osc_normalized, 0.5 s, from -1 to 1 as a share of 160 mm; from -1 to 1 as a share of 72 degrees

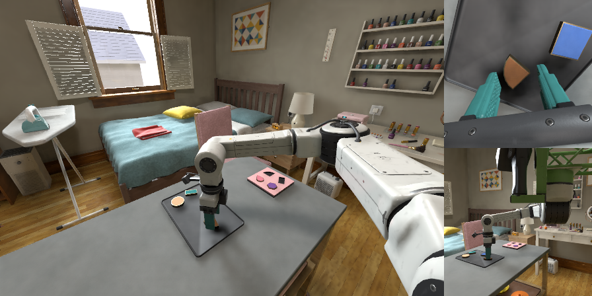R 716 -219 33, 0 0 -100, 30 -95 0, 54. Base. Camera 488 115 485, 45 -78 -44, -87 -50 0

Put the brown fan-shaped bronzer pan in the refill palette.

[0.000, 0.001, -0.046, 0.006, 0.004, 0.000, 0.29, 0.000, 0.000, 0.000]
